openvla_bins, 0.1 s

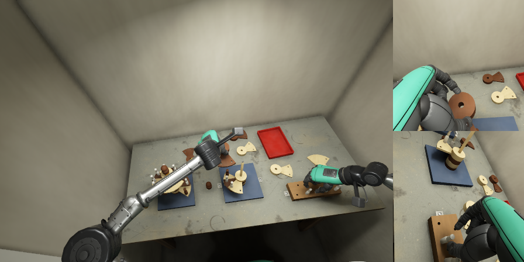R 461 226 766, 10 64 76, -83 -36 42, 12, tips 15 28 125, 15 66 125, 7 44 75, -10 40 66, -22 39 60. L 97 58 727, 49 39 78, 38 70 -60, 27, tips 15 -18 124, 15 -75 126, 6 -45 63, -10 -43 56, -22 -41 51. Base. Camera 1741, -12 -61 -79

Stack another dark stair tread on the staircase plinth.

128 128 128 128 128 128 31 128 128 128 128 128 128 128 128 128 128 128 128 128 128 128 144 134 124 128 128 128 32 128 128 128 128 128 128 128 128 128 128 128 128 128 128 128 128 128 128
